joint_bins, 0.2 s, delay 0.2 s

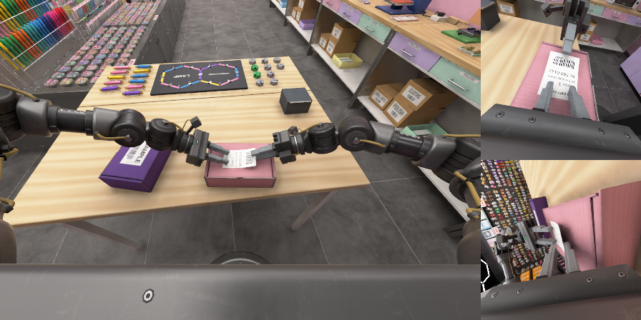R joints 68 46 -85 112 -26 13 -27, 474 -53 96, 1 91 -41, 0 -41 -91, 14. L joints 93 39 -123 112 -4 13 -109, 475 52 86, -1 -87 -49, -100 1 0, 30. Torso joints 665. Base. Head 0 54. Camera 123 0 551, 59 0 -81, 0 -100 0

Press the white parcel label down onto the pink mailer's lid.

128 137 129 129 126 136 126 24 128 128 128 128 128 128 128 69 128 128 128 128 128 128
